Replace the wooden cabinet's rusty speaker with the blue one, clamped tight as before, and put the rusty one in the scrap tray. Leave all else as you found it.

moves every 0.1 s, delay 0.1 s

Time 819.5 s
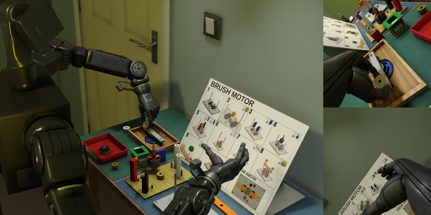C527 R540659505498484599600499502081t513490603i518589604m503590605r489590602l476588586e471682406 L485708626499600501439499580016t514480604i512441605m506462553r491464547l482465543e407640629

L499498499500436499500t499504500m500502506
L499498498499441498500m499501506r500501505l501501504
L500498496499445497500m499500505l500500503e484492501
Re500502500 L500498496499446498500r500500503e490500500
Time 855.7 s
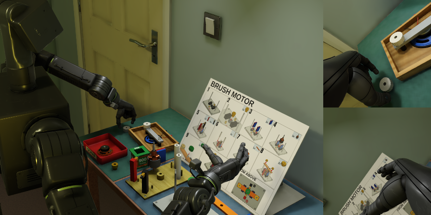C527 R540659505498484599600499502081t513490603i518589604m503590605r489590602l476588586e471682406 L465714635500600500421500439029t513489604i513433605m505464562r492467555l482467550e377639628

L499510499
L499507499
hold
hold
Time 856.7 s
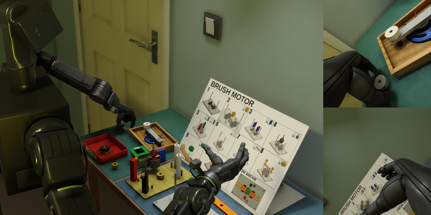C527 R540659505498484599600499502081t513490603i518589604m503590605r489590602l476588586e471682406 L465717635500600500421500439021t513484604i513438605m505464562r492467555l482467550e379640628

Lt500491498i501508498m500500499r500499499l500500499
Lt501484495i502515495m500500497r500500497l500500498
Lt502479494i503520494
Lt502481494m500500497l501500498
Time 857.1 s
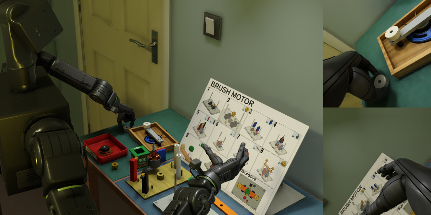C527 R540659505498484599600499502081t513490603i518589604m503590605r489590602l476588586e471682406 L465717635500600500421500439012t513478604i513444605m505464562r492466555l482467549e379640628

Li503519494m500500497r500500498l501500498
Lr500500498
Lm500500497r500500498l500500498
Lr500500498l500500498
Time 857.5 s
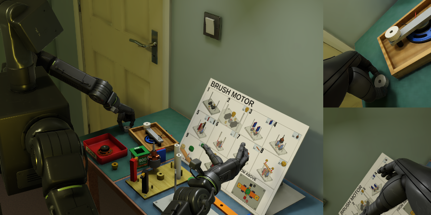C527 R540659505498484599600499502081t513490603i518589604m503590605r489590602l476588586e471682406 L465717635500600500421500439010t513477604i514445605m505464557r492467551l483467546e379640628

hold
Lm500500498r500499498l500499498
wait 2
L500495499t503481494m500499499r500499499l500499499
L500489499500499500500
L500481499500496500500e498492501
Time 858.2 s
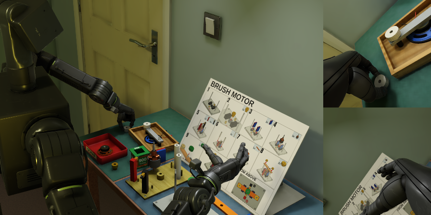C527 R540659505498484599600499502081t513490603i518589604m503590605r489590602l476588586e471682406 L465717635500600500421500439010t513477604i514445605m505463553r492466548l482465543e379640628

L500474498500491500500e499492500
L504467495500486500500r499499499
L508464491500481500500
L514466486500478500500
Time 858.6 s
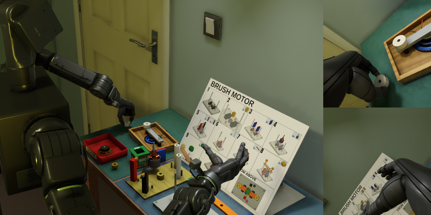C527 R540659505498484599600499502081t513490603i518589604m503590605r489590602l476588586e471682406 L465710635500600500426500433011t513477604i514445605m505463553r492465547l482465543e378637628

L518472481500476500500
L521481478500476500500
L523489475500476500500
Re500500500 L525495475500476500500e560483500
